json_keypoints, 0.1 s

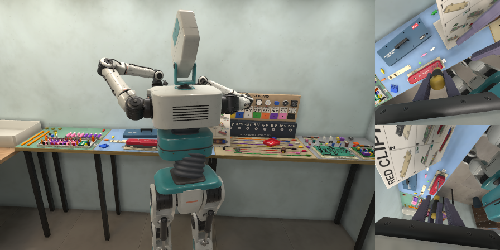R 390 -18 254, 0 68 -73, -100 0 0, 44. L 385 97 228, 0 0 -100, -60 -80 0, 35. Base. Camera -1049 264 712, 91 -23 -35, -24 -97 2
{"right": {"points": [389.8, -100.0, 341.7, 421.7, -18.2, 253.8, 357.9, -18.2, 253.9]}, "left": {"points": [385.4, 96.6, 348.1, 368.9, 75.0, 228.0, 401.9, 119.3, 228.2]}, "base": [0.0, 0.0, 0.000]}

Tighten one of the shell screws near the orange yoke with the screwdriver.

{"right": {"points": [389.9, -100.0, 342.0, 421.9, -18.3, 254.2, 358.1, -18.2, 254.2]}, "left": {"points": [385.1, 95.3, 348.1, 381.6, 85.7, 228.1, 388.1, 106.1, 228.2]}}
